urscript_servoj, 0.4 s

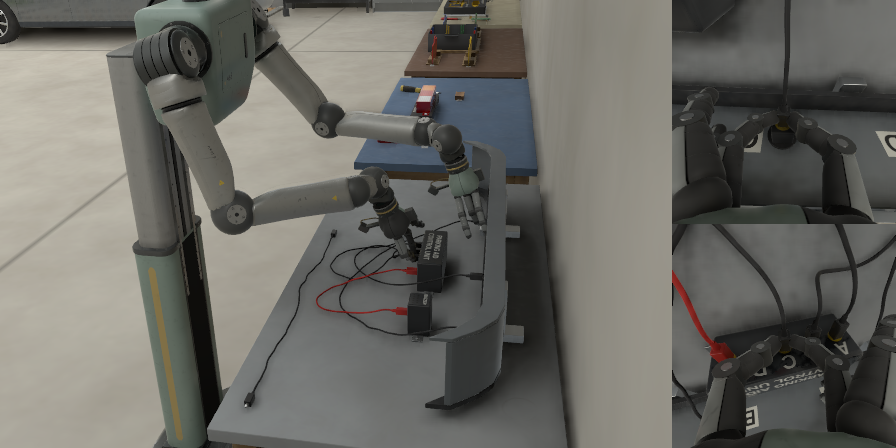R joints 17 8 -34 87 -35 -66 -20, 551 2 56, 38 22 -90, -6 98 21, 6, tips 0 -12 143, 23 101 131, 0 12 146, -23 101 130. L joints 33 6 -17 64 -28 -71 -49, 707 157 96, 38 0 -93, 2 100 1, 6, tips 0 12 143, 23 -78 145, 0 -12 145, -23 -77 145. Torso joints 938. Base. Camera 754 -1608 896, -22 88 -42, 97 22 -4
servoj([0.2893, 0.1425, -0.5888, 1.5179, -0.6192, -1.1519, -0.3426]) # right
rq_move(242) # right
set_thumb([0.000, -0.012, 0.143]) # right
set_index([0.023, 0.101, 0.131]) # right
set_middle([0.000, 0.012, 0.146]) # right
set_ring([-0.023, 0.101, 0.130]) # right
servoj([0.5788, 0.1020, -0.2994, 1.1194, -0.4868, -1.2395, -0.8552]) # left
rq_move(242) # left
set_thumb([0.000, 0.012, 0.143]) # left
set_index([0.023, -0.078, 0.145]) # left
set_middle([0.000, -0.012, 0.145]) # left
set_ring([-0.023, -0.077, 0.145]) # left
set_torso([0.938])
set_base([0.000, 0.000, 0.0000])

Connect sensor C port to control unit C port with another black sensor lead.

servoj([0.3023, 0.1406, -0.5896, 1.5015, -0.6101, -1.1416, -0.3468]) # right
rq_move(255) # right
set_thumb([0.000, 0.014, 0.128]) # right
set_index([0.023, 0.103, 0.129]) # right
set_middle([0.000, -0.029, 0.113]) # right
set_ring([-0.023, 0.103, 0.128]) # right
servoj([0.5953, 0.1004, -0.3039, 1.0918, -0.4782, -1.2210, -0.8598]) # left
rq_move(255) # left
set_thumb([0.000, -0.014, 0.128]) # left
set_middle([0.000, 0.027, 0.117]) # left
set_ring([-0.023, -0.078, 0.145]) # left
set_base([0.000, 0.000, 0.0001])
